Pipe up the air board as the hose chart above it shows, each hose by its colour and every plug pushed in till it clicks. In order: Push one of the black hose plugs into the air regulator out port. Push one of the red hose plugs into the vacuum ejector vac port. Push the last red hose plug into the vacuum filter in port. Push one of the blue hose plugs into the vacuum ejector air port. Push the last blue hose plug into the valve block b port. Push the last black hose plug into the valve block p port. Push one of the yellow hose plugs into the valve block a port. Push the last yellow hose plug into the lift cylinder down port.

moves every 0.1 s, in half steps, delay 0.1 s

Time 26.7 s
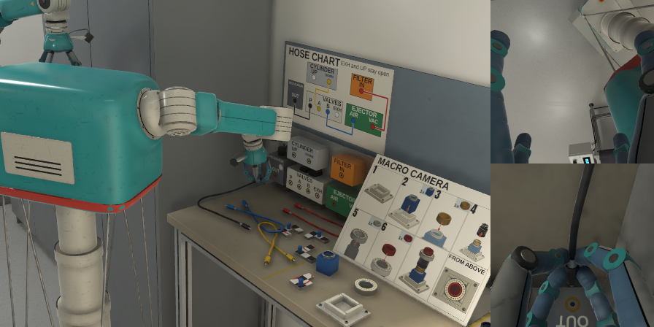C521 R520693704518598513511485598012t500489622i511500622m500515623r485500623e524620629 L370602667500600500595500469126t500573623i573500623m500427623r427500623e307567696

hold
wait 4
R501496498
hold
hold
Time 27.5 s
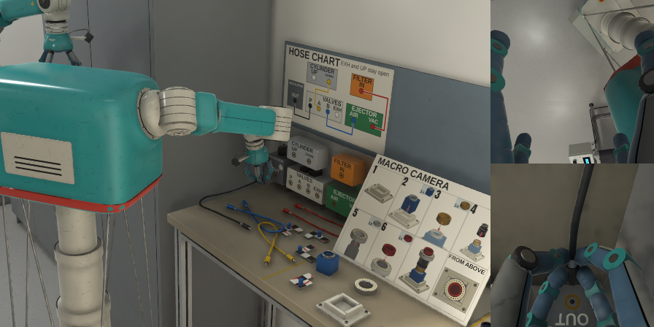C521 R521693705518597514511484598012t500489622i511500622m500515623r485500623e523620630 L370602667500600500595500469126t500573623i573500623m500427623r427500623e307567696

R499496497
hold
R501496498
R509496505
R516494513501500498500
R518494517
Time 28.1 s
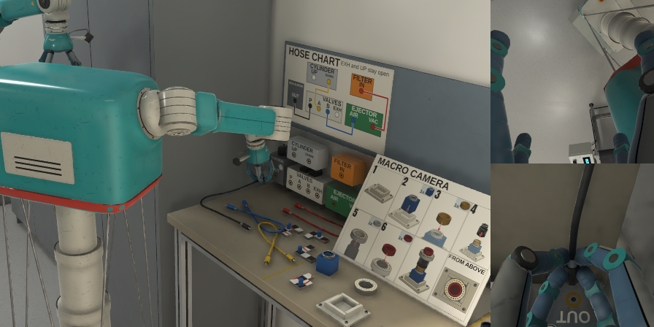C521 R522693706518597514511484598012t500489622i511500622m500515623r485500623e523620630 L370602667500600500595500469126t500573623i573500623m500427623r427500623e307567696

R519494515
R517494511
R511496509503498499500
R510496508
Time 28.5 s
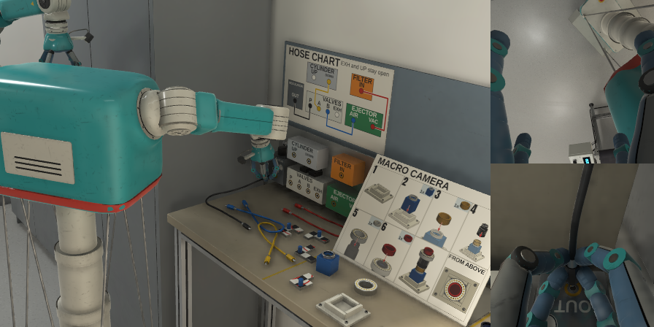C521 R526692709518597514511484598012t500489622i511500622m500515623r485500623e521620632 L370602667500600500595500469126t500573623i573500623m500427623r427500623e307567696

R510496508501500498500
R510496508502500496500
R513496509506500494500
R515496510506500494500
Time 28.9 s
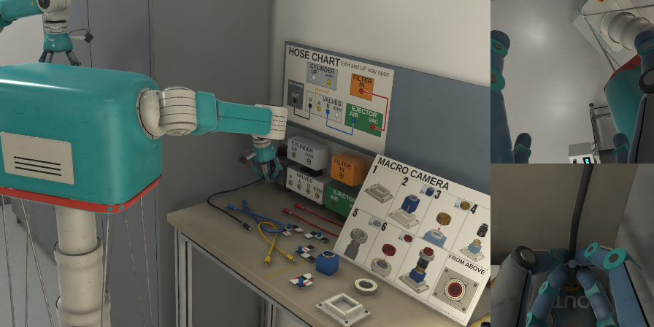C521 R527692710520597515510482598012t500488622i511500622m500514623r485500623e520620633 L370602667500600500595500469126t500573623i573500623m500427623r427500623e307567696

R518494512506500494500
R522494514
R524494515
R518494512
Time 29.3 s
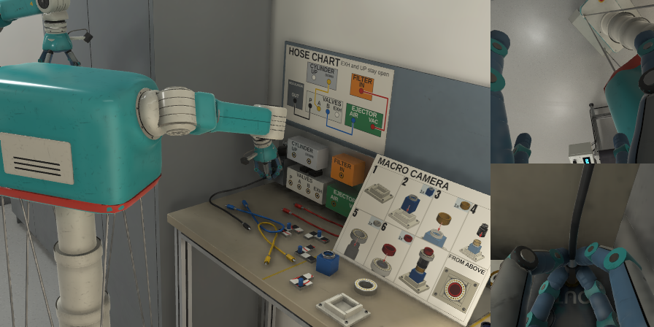C521 R529692712522596517509480598012t500489622i512500622m500514623r486500623e520621633 L370602667500600500595500469126t500573623i573500623m500427623r427500623e307567696

R517494511
R512494507
R505494503
R501496498
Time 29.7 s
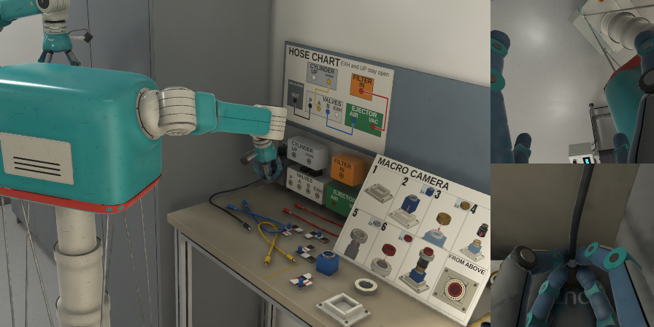C521 R529692712522596518509480598012t500489622i512500622m500514623r486500623e520621633 L370602667500600500595500469126t500573623i573500623m500427623r427500623e307567696

R496496495
R496496495501500498500
R496496495
hold
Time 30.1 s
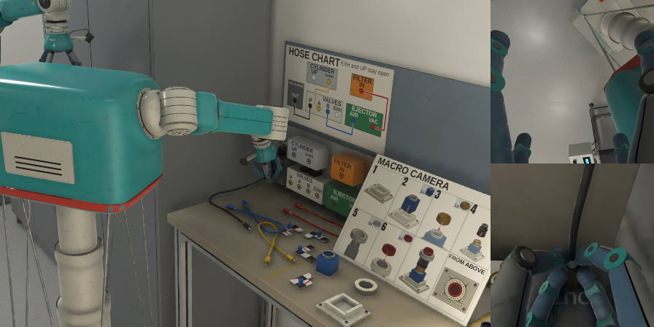C521 R528692711523596518509479597012t500489622i511500622m500514623r485500623e521620632 L371602668500600500595500469126t500573623i573500623m500427623r427500623e307567696

hold
Rt500508496i486500492m500484491r517500491
Rt500501499i495500497m500493496r507500496
Rt500493501i506500500m500503499r497500499
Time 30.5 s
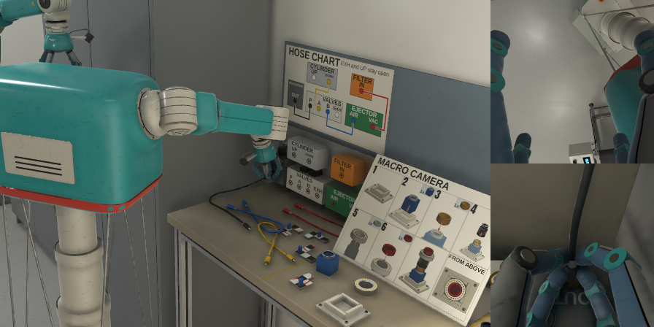C521 R528692711523595518509479597012t500489622i511500622m500515623r485500623e521620632 L371602668500600500595500469126t500573623i573500623m500427623r427500623e307567696

Rt500490501i510500501m500507500r493500500
Rt500489501i511500501m500507500r493500500
Rt500494501i508500501m500506500r494500500
Ri503500500m500503500r497500500
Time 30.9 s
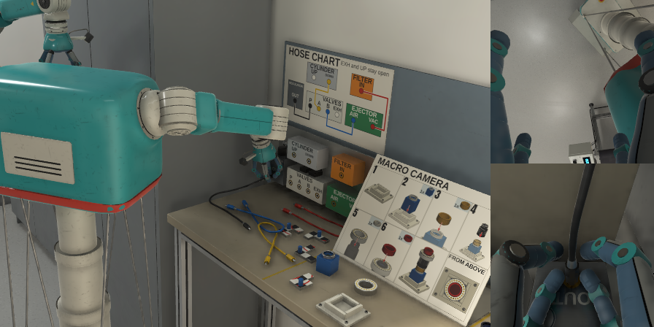C521 R528692711523596518509479597028t500479623i520500623m500521623r479500623e521620632 L370602667500600500595500469126t500573623i573500623m500427623r427500623e307567696

Rm500501500r499500500
R496488495t500499500i502500500m500502500r499500500
R488472489e513480493
R484460475498492499500
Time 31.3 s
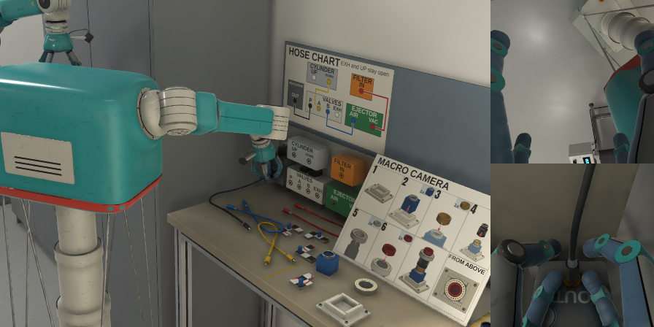C521 R527691711523596518509479597032t500477623i523500623m500523623r477500623e522620632 L370602667500600500595500469126t500573623i573500623m500427623r427500623e307568696

R487458454494476494500
R496466441489462491500
R508482436485452490500
R514496437486444488500
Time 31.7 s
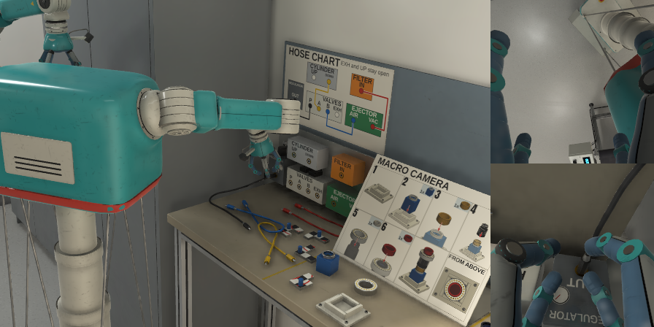C521 R525684701524595518488485598034t500477623i524500623m500524623r477500623e528614625 L370602667500600500595500469126t500573623i573500623m500427623r427500623e307568696

R517502436486442488500
R519502440486444488500
R526506444488444484500
R532512451491444484500
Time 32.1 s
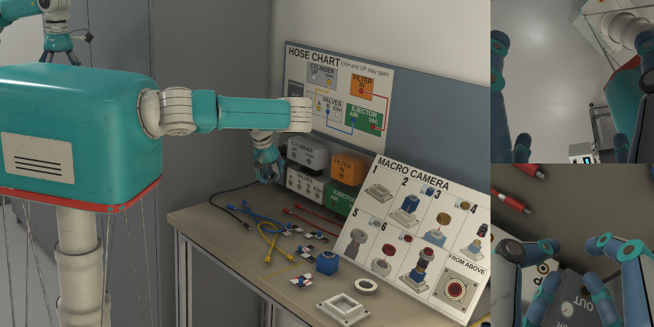C521 R530684688526595519448498585034t500477623i524500623m500524623r477500623e535609614 L370602667500600500595500469126t500573623i573500623m500427623r427500623e307568696

R538516457492444482500e517480457
R543520464495444481500
R547524469497444480500
R549528470499444481500
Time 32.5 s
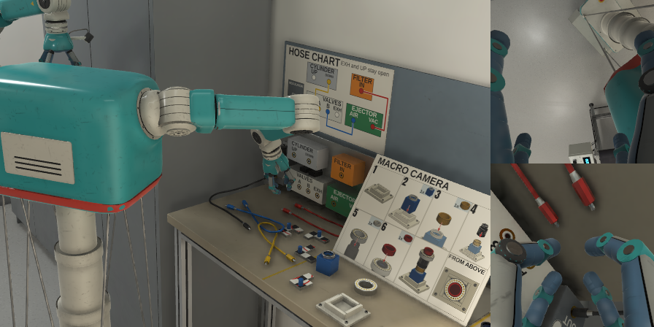C521 R539689680530592526418511556034t500477623i524500623m500524623r477500623e539606605 L370602667500600500595500469126t500573623i573500623m500427623r427500623e307567696

R551528469499444481500
R549524473498448483500
R540520477499454486500
R528514483501468489500
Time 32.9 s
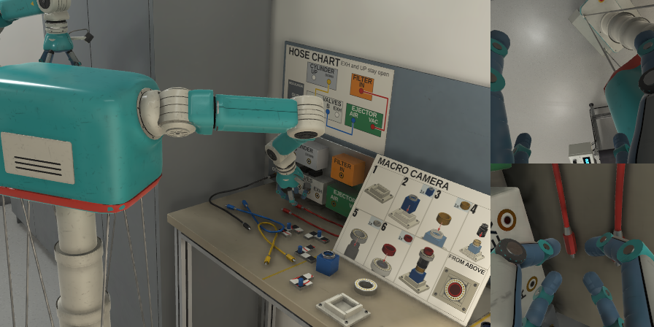C521 R549695674530588536405524520034t500477623i524500623m500524623r477500623e541605597 L370602667500600500595500469126t500573623i573500623m500427623r427500623e307567696

R513504493501486494500
hold
R498498499500500500500
hold
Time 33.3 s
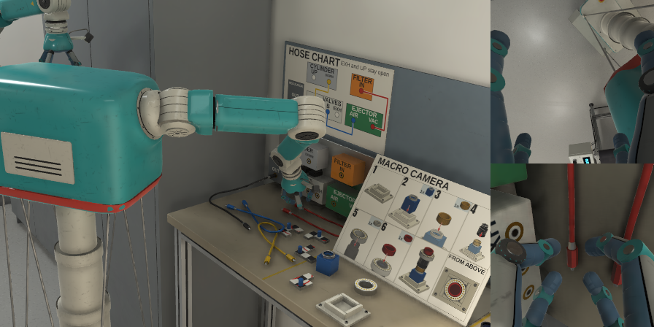C521 R552696673530587539404528510034t500477623i524500623m500524623r477500623e541605595 L370602667500600500595500469126t500573623i573500623m500427623r427500623e307567696

hold
R502502508489502512500t500502500i498500500m500498500r502500500
R503508520480504523500t500506498i492500497m500492497r508500497
R503514524481504522500t500502499i498500499m500498499r502500499
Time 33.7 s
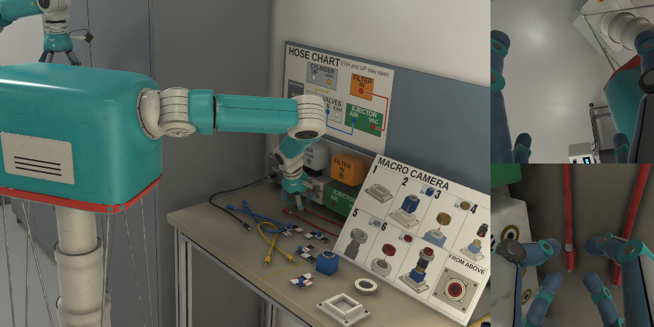C521 R552697674525590535403523510032t500477623i523500623m500523623r477500623e541605596 L370601667500600500595500469126t500573623i573500623m500427623r427500623e307567696

R500524516488504514500t500506498i492500497m500492497r508500497
R502524508493502508500t500500501i500500501m500500501r499500501
R504522502t500505498i493500498m500493498r506500498
R504518502t500497501i503500502m500504502r496500502
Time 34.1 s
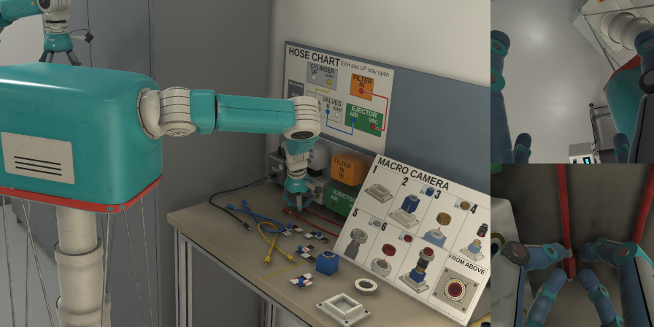C521 R553702677516595527401514510023t500482622i518500621m500518621r483500621e539608604 L370602667500600500595500469126t500573623i573500623m500427623r427500623e307567696

R504512502t500497501r496500502
R504506502i506500503
Ri508500503m500505502
Ri509500504m500505503
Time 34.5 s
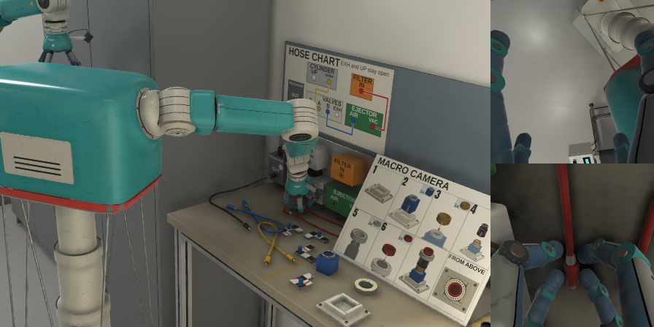C521 R553704677516595527401514510025t500479623i516500620m500518621r479500623e538610606 L370602667500600500595500469126t500573623i573500623m500427623r427500623e307567696

Rt500504500i502500503m500500502r504500500
Ri501500503m500499502
Rt500505500m500498501r505500500
Rt500504500i499500502m500497501r505500500
Rt500504500i499500502m500497501r503500500
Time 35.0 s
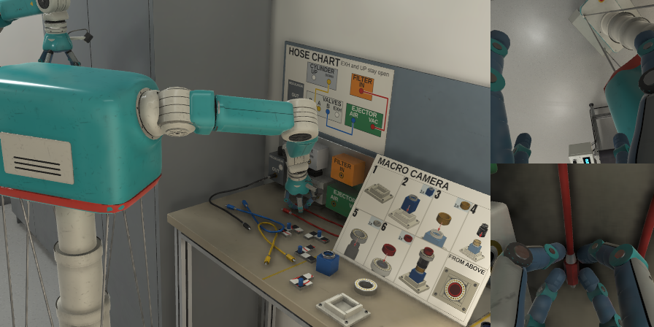C521 R553704678516595527401514510020t500483623i515500621m500517622r482500623e538610606 L370602667500600500595500469126t500573623i573500623m500427623r427500623e307567696

Rt500505500i498500502m500502501r499500500
Rt500499500i498500501
Rt500499500i497500501
Rt500504498i498500499m500496499r506500498
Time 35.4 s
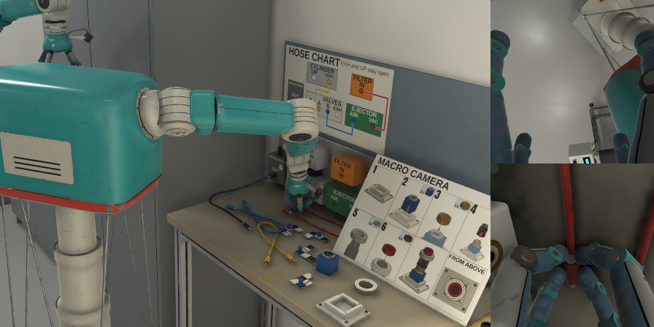C521 R553704678516595527401514510017t500486624i511500622m500516623r482500624e538610606 L370602667500600500595500469126t500573623i573500623m500427623r427500623e307567696

Rt500510496i492500496m500489496r514500495
Rt500514493i486500491m500483492r520500490
Rt500514493i485500491m500483491r519500490
Ri486500491
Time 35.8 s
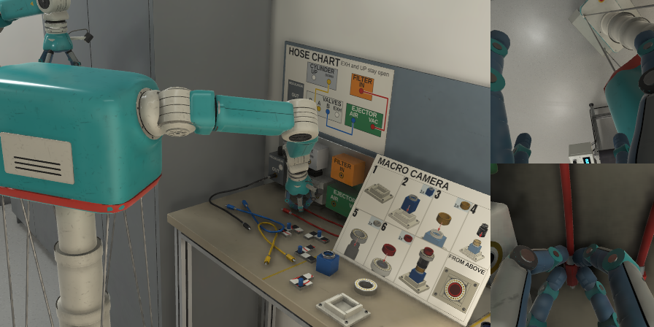C521 R553704678516595527401514510014t500487623i510500622m500514622r484500623e538610606 L370602667500600500595500469126t500573623i573500623m500427623r427500623e307567696

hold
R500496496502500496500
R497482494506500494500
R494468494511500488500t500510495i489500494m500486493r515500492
